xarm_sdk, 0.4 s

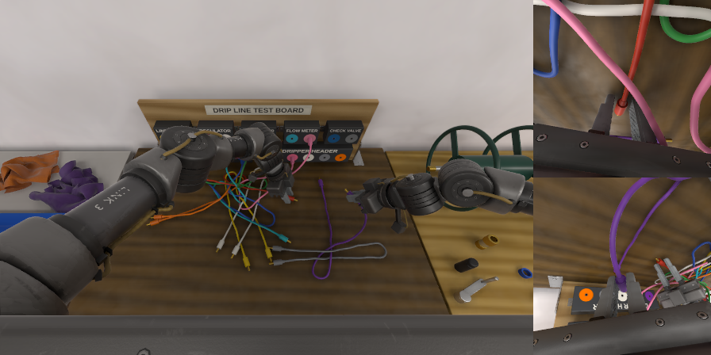R 482 -265 126, 47 33 -82, -58 82 0, 14. L 548 -79 15, -12 -37 -92, 95 -32 0, 24. Base. Head 0 54. Camera 123 0 724, 58 0 -81, 0 -100 0
right.set_servo_cartesian([482.1, -264.7, 125.6, 179.9, 34.8, -144.7])
right.set_gripper_position(106)
left.set_servo_cartesian([547.6, -79.2, 14.9, 179.9, 22.9, 71.2])
left.set_gripper_position(185)
base.move(0.0, 0.0, 0.0)
head.move(-0.1, 54.3)

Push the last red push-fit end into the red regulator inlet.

right.set_servo_cartesian([482.3, -264.9, 125.3, 179.9, 34.8, -144.7])
right.set_gripper_position(0)
left.set_servo_cartesian([547.8, -79.2, 14.0, 180.0, 22.9, 71.3])
left.set_gripper_position(0)
base.move(-0.1, 0.0, 0.0)
